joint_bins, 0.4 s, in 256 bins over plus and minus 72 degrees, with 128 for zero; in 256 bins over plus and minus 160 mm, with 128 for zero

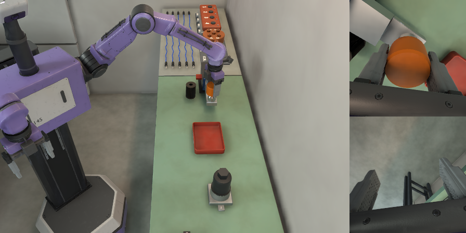R joints 150 48 61 115 -12 -113 94, 386 -176 306, 0 0 -100, 0 100 0, 94. L joints 148 33 -40 79 15 -67 -140, 404 647 126, -2 2 -100, 93 -35 -3, 57. Torso joints 729. Base. Camera 1095 -284 1044, -52 51 -69, 71 71 -1

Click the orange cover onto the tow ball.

128 127 128 127 128 128 128 255 126 129 129 126 128 128 128 153 128 128 128 128
